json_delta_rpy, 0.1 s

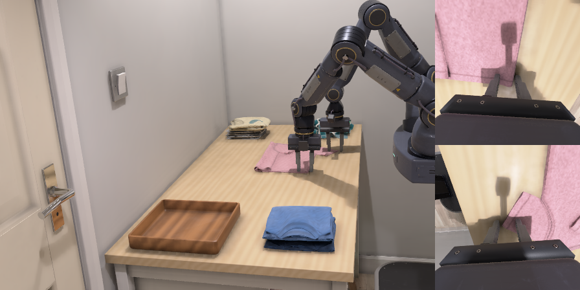R 390 -110 14, 0 0 -100, 100 0 0, 35. L 479 124 14, 1 1 -100, -100 -1 -1, 33. Base. Camera 257 1844 634, 29 -91 -28, -96 -28 -8

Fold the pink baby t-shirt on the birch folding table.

{"right": {"position": {"x": 1.6, "y": -0.6, "z": -0.1}, "rotation": {"roll": 0.0, "pitch": -0.3, "yaw": 0.0}, "grip": 0.23}, "left": {"position": {"x": 1.4, "y": -0.8, "z": -0.1}, "rotation": {"roll": -0.1, "pitch": 0.3, "yaw": -0.2}, "grip": 0.23}}
